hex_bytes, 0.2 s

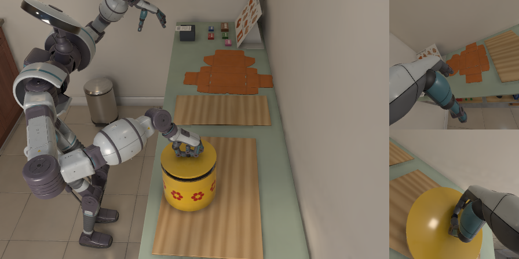R -49 1142 1126, -2 100 -1, 100 2 0, 4, tips 25 40 133, 27 72 135, 9 56 79. L -270 1003 2047, 0 100 0, -95 0 -33, 119, tips 21 14 152, 30 -130 154, 6 -130 154. Base. Camera 1373, -1 66 75, 100 2 0

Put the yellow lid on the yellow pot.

800800800800800800FFF800800800800800800800800800800800800800800800000800800800800800800800800800800800800
